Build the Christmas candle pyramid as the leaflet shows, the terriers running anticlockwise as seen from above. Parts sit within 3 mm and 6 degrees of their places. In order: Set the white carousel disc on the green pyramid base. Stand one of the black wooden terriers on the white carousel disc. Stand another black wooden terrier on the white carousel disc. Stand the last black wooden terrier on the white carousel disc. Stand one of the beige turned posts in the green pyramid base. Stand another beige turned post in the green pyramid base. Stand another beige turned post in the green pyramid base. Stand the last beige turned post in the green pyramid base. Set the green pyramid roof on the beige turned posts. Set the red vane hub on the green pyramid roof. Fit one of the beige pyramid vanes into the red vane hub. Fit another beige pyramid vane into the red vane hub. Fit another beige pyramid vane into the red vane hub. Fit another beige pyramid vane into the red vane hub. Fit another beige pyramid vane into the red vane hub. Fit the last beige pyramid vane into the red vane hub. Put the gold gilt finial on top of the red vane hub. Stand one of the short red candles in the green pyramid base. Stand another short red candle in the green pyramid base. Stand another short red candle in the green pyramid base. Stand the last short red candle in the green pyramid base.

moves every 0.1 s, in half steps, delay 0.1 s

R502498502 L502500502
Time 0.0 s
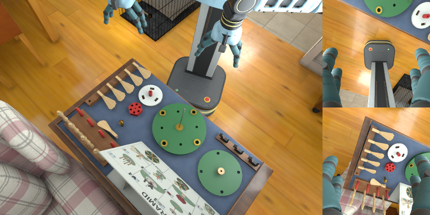C564 R469643399500600500594500465112t519434631i519566631m481566631r481434631e463593476 L548646366500600500406500535112t519566631i519434631m481434631r481566631e622603383

R500498502
R492496508
R480494518498498502500
R463492531496496504500e495502530 L504498502
R447490545496494504500e493502544
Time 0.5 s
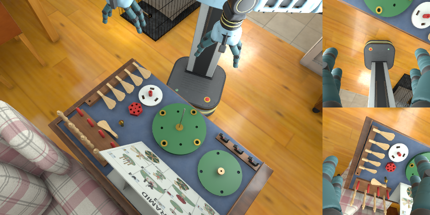C564 R468642400500600500594500465112t519434631i519566631m481566631r481434631e463593477 L548646366500600500406500535112t519566631i519434631m481434631r481566631e622603383

R435492557496492502500e493506556
R427496569496488502500e489516566
R426504579496484500500e485528576
R428516587494480496500e484540580
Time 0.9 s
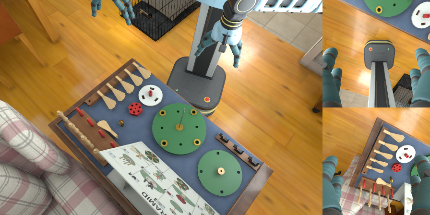C564 R457641409499600497595500469112t519434631i519566631m481566631r481434631e461595487 L548646366500600500406500535112t519566631i519434631m481434631r481566631e622603383

R438530587494472492500e484552580
R454548581492464490500e483566574
R473562567492454488500e481580562
R497574548490442486500e479590544
